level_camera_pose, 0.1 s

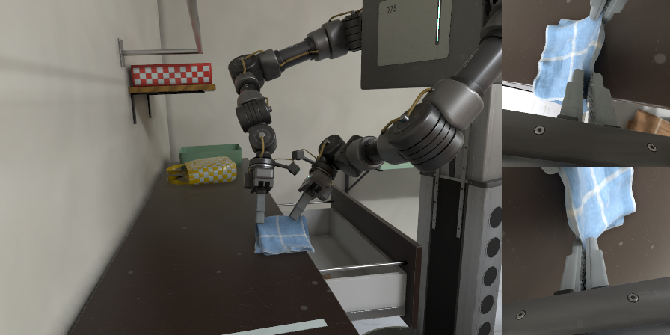R 10 309 846, -8 90 -43, 12 -42 -90, 2. L 98 307 855, -60 70 -40, -12 41 90, 8. Base. Camera 1162, -1 20 98, 100 4 0
R502577462492590457512458410002 L525577464440570460488541590008 B500500500

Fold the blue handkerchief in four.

R502578462491590457512458410003 L524577464440569460488542590006
